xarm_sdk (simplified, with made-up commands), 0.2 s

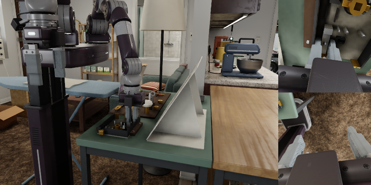R 190 -477 248, 1 1 -100, 0 -100 -1, 94. L 338 -168 17, 0 2 -100, -100 10 0, 17. Base. Camera 532 -983 352, -19 95 -25, 98 20 1
right.set_servo_cartesian([189.8, -477.4, 248.0, -179.4, -0.4, 0.1])
right.set_gripper_position(850)
left.set_servo_cartesian([338.4, -167.7, 16.7, -180.0, 1.0, -95.5])
left.set_gripper_position(151)
base.move(0.0, 0.0, 0.0)

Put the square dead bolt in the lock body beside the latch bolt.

right.set_servo_cartesian([189.8, -477.7, 247.9, -179.4, -0.4, 0.1])
left.set_servo_cartesian([338.4, -168.3, 26.2, -180.1, 1.1, -95.4])
left.set_gripper_position(259)
base.move(0.0, -0.1, 0.0)
